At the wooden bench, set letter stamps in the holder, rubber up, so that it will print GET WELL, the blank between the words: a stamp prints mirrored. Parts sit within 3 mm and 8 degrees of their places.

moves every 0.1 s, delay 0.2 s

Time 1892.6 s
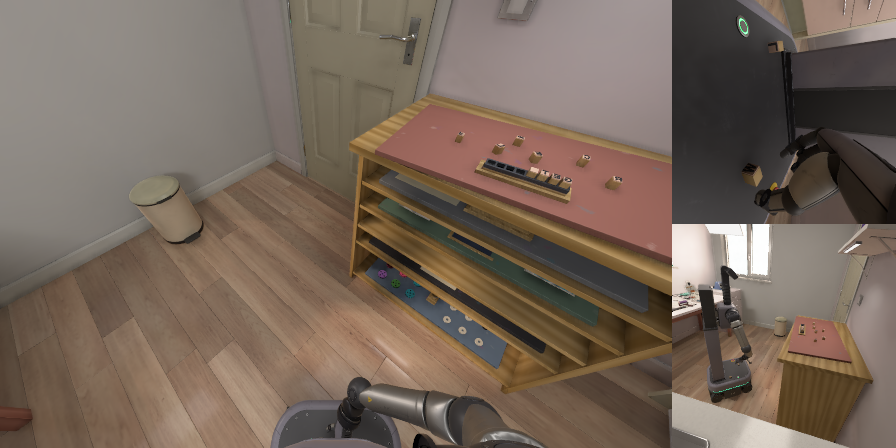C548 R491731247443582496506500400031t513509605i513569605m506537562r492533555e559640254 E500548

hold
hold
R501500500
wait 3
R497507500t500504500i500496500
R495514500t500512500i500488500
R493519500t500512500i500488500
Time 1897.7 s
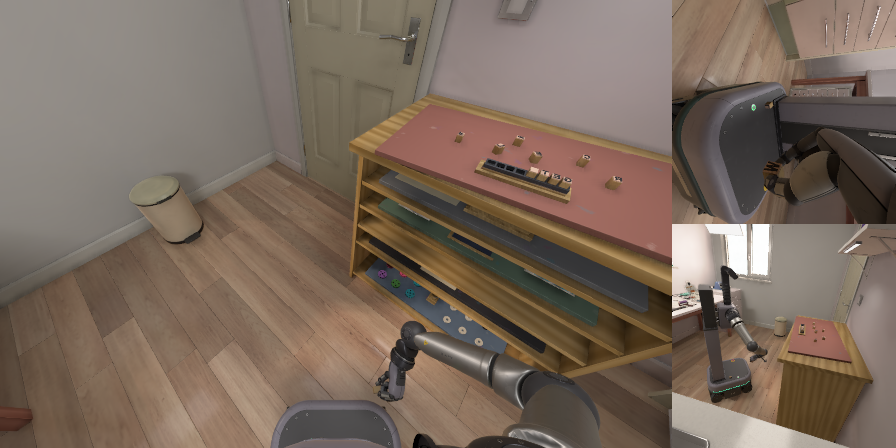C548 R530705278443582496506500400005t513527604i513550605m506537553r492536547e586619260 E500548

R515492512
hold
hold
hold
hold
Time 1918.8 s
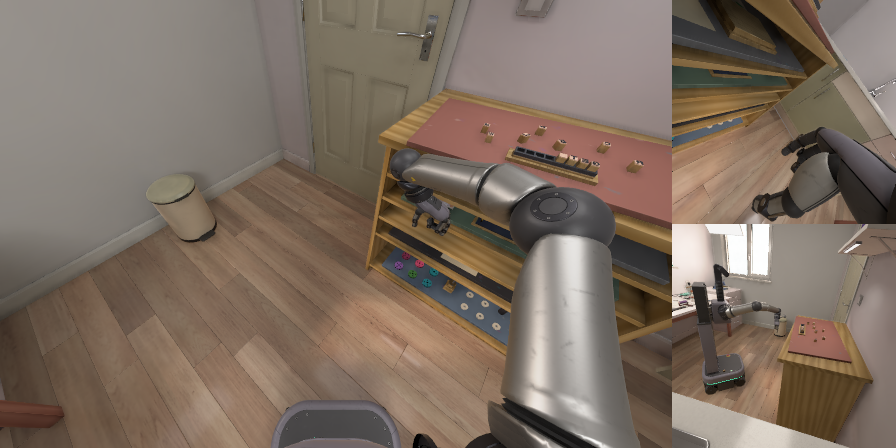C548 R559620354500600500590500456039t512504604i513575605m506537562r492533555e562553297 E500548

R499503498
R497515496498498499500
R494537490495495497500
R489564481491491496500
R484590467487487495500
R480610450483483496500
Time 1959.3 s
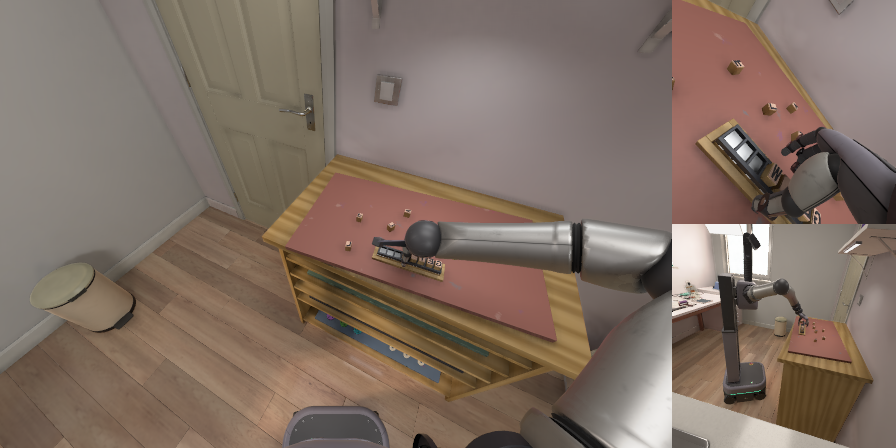C548 R544631343499600499539501592039t513504605i513574605m505537562r492534555e587551278 E500548

R518487528500484499500
R524494536500480500500
R527500541501477500500e504511502
R527505542501477500500e501514507
R525507539501478499500
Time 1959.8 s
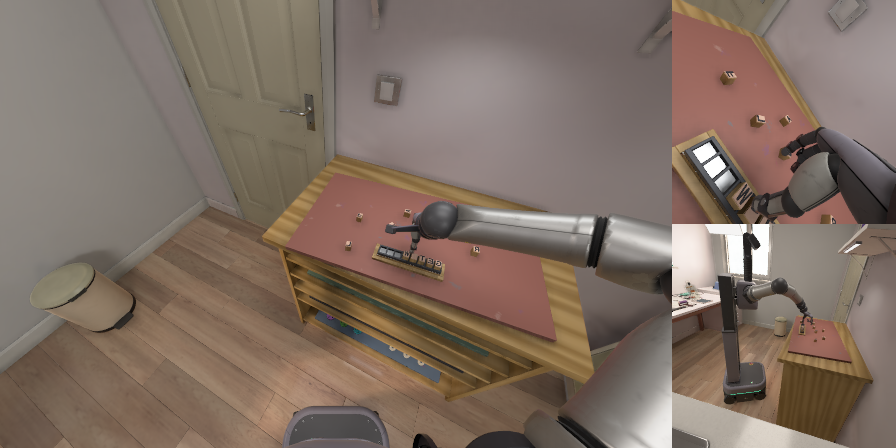C548 R550625351500600499524501597039t513504605i513574605m505537562r492534555e588550275 E500548

R520506532502482499500
R514504522502487500500
R508502511
hold
R500499501
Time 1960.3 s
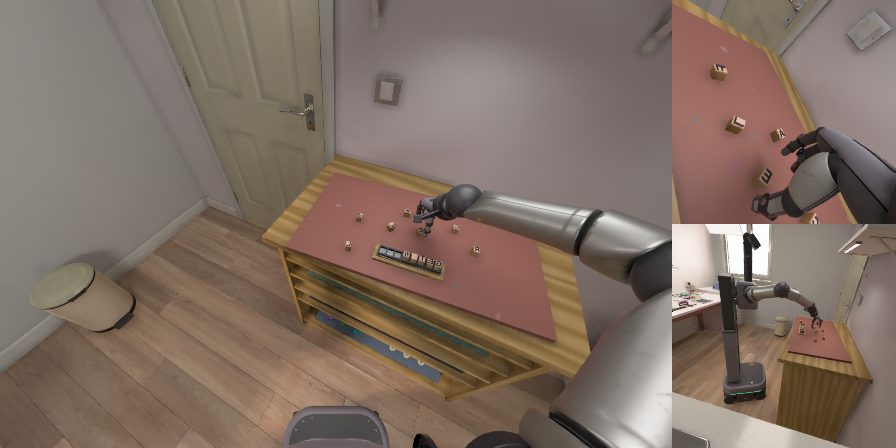C548 R560628366500600500496500600039t513504605i513574605m505537562r492534555e588555279 E500548

hold
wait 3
R499500499
R498500498
hold
hold
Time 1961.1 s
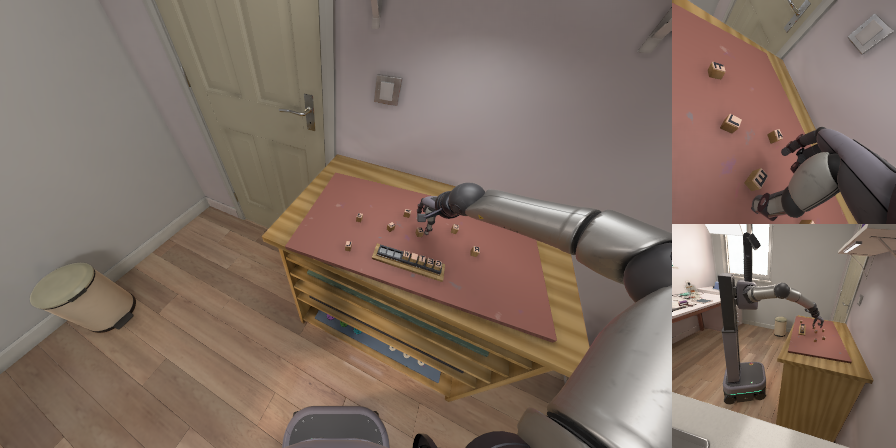C548 R561628368500600500493500600039t513504605i513574605m505537562r492534555e588556279 E500548

hold
R499505499t500504500i500497500
R499512499t500512500i500489500
R500516499t500512500i500488500
R499517499t500510500i500488500
R499514499t500509500i500488500
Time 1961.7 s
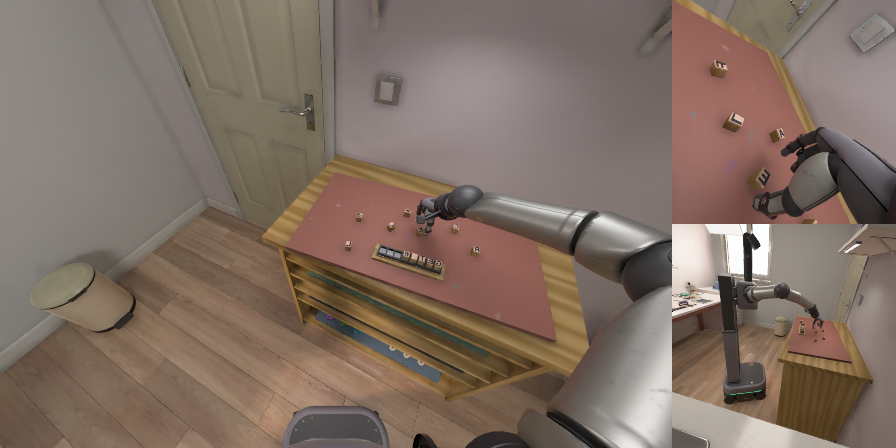C548 R561630367500600500493500600034t512508605i513571605m505537562r492534555e588557280 E500548

R499511499t500509500i500495500
R499505500500500499500t500505500i500494500
Rt500503499i500494499m500500499
Rt500502500i500497500m499500500
Rt500504499i500496499m500500499
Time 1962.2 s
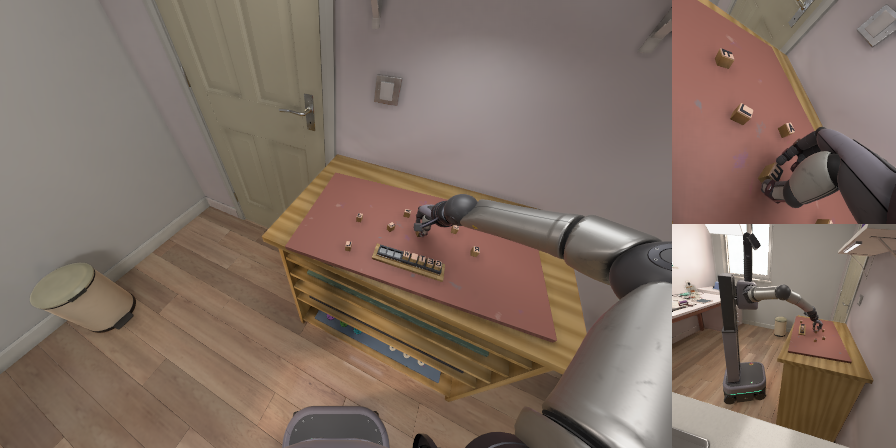C548 R561636367500600500493500600012t513522605i513557606m505536562r492534555e587559281 E500548

Rt501507498i501494498m500500498r500500497
Rm500500497
Rt501507498i501493498
Rm500500497r500500498
R499495499t500506499r500500498
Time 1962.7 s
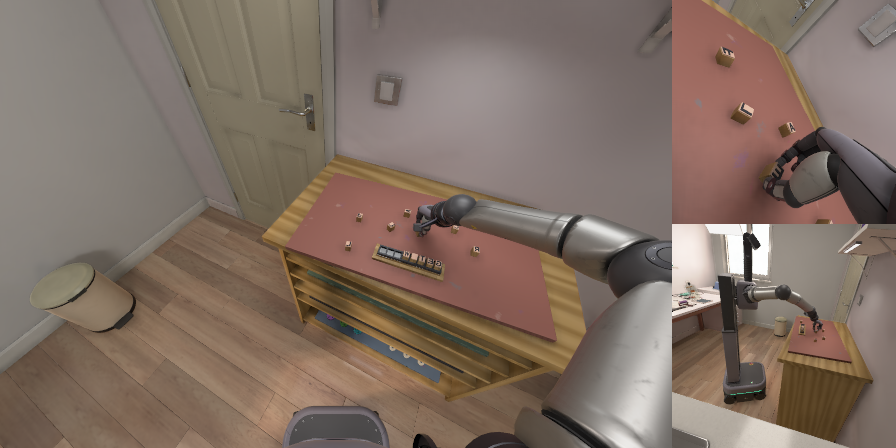C548 R561636367500600500493500600008t513524604i513553605m505537560r492534553e587559281 E500548

R499489499m500500497r500500498
R497480496500502500500
R492472492499505498500m500500497r500500498
R481470483496510496500
R469473472493517494500
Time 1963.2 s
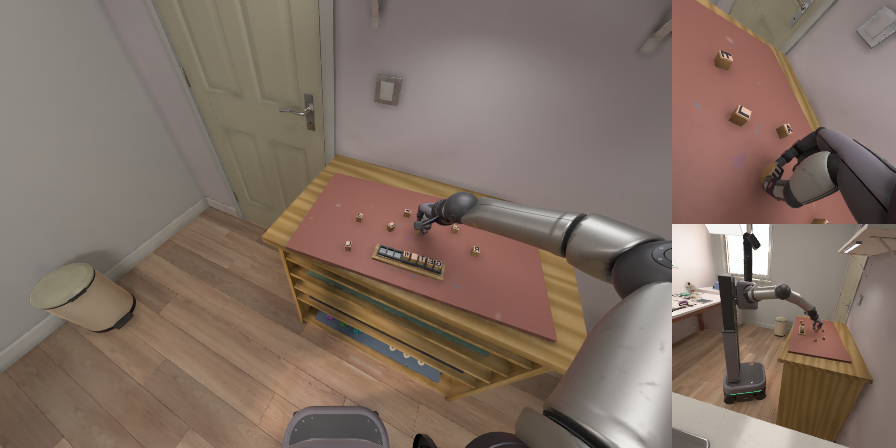C548 R560633367500600500494500600008t513524604i513552605m505537556r492534551e587557280 E500548

R461481463490522492500
R457491458489525491500t501507499m500501500r500501499
R459499460489524492500
R466503466490521494500
R476503475493515496500t501506499i501495499
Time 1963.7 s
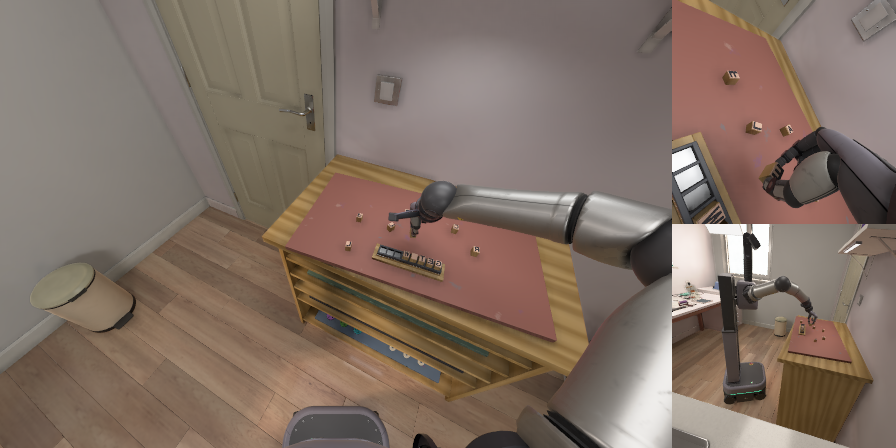C548 R549624355507599489518510598008t513524604i513552605m505537554r492534549e581546281 E500548

R486502486t500504499i500496499
R494500494498503499500t500503499i500497499m500500502r500500501
Rt500502499i500498499r500500502
Ri500498500m500499503r500499503
Ri500497499m500499503
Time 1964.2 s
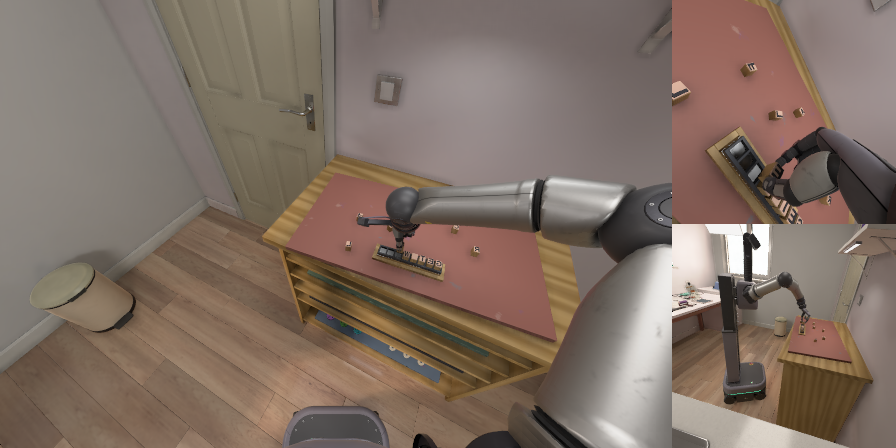C548 R539625346510597478538517591009t513524605i513553605m505537555r492535548e573542285 E500548

Rt500506499i501494499m500500501r500500501
Ri501493498m500500499r500501499
hold
R498499500m500500498r500501498
Ri501495499
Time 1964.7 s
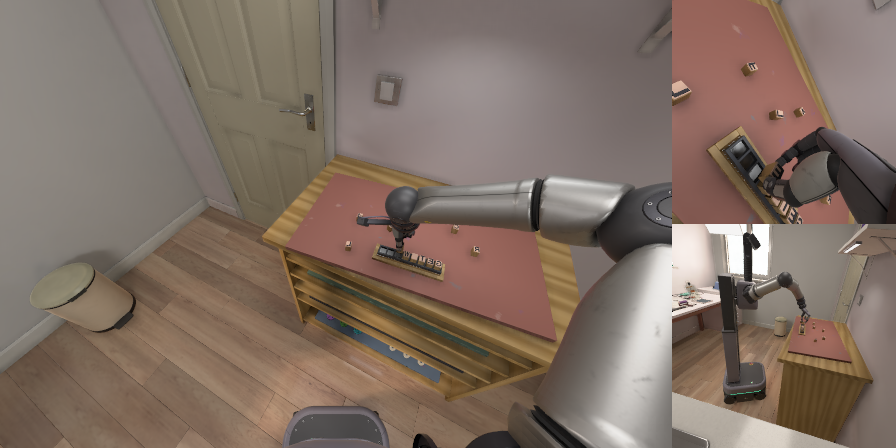C548 R539625346510597477538517591008t513524604i513553605m505537557r492535551e573542285 E500548

Rt500504499i500496499
Ri500497499m500500501r500499501
Rt500502499m500500502r500499502
Ri500498500
R499500500t501504499i501496499m500500502r500500502
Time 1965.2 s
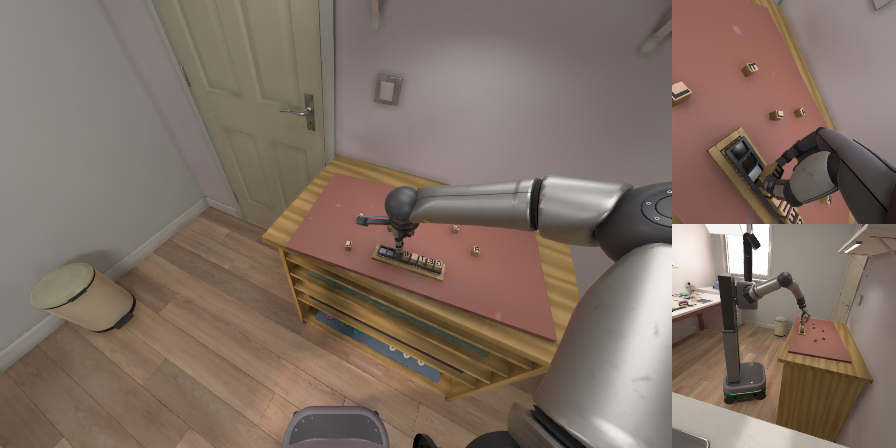C548 R539625346510597477538517591008t512524604i513553605m505537555r492535549e573542286 E500548

R499504499500500499500t501509498i501491498m500500501r500500501
R499508499t501512497i502487496m500500499r500500499
R498510499t501512497m500500497r500500498
R498508500t501512497
R499505500m500500498r500500498
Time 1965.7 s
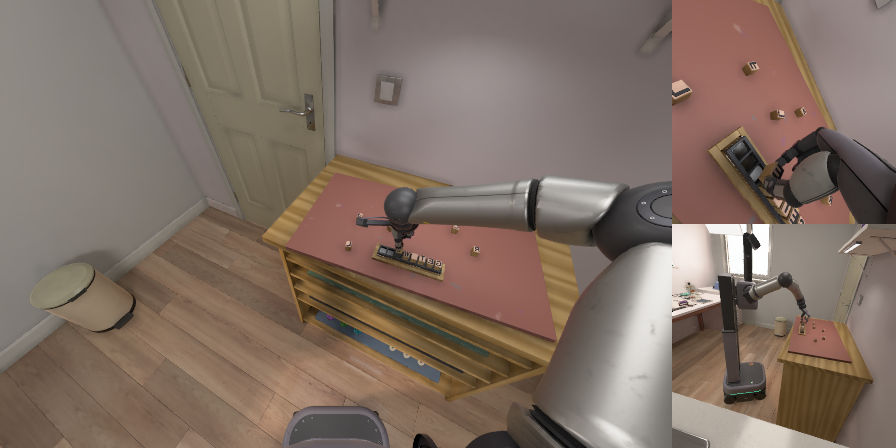C548 R539626346510597477538517591007t513525604i513553605m505537557r492535551e572543286 E500548

Rm500501498r500501498
hold
hold
R498500498501500499500
R498501498502499498500
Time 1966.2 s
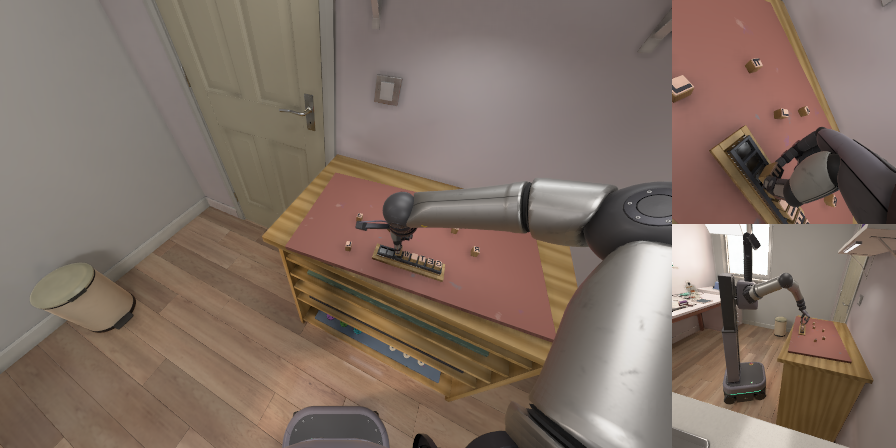C548 R539629346510597477538517591008t513525604i513552605m506538554r492536548e572544287 E500548

R498502498
R499503499
hold
hold
hold
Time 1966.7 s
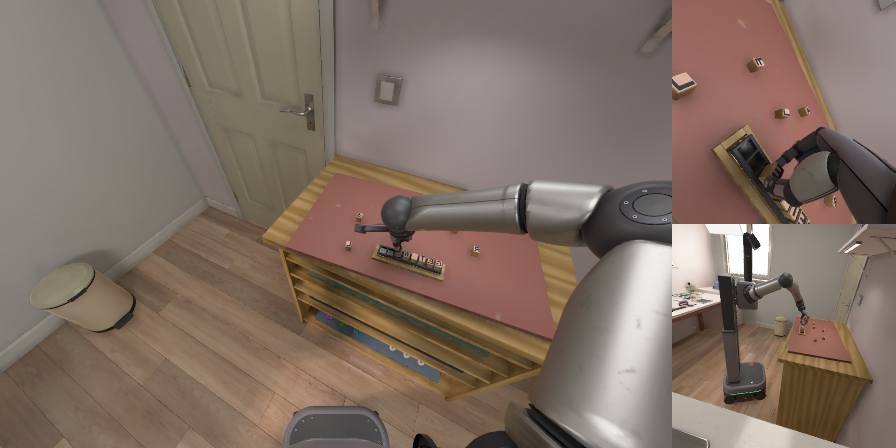C548 R539630345512597479537515592008t513525604i513552605m506538553r492536548e571543287 E500548

hold
R499499500
R499499501
R499499501501501502500
R500499500501501504500
R501500499502501506500
R502500499502501507500
R502501499502502508500
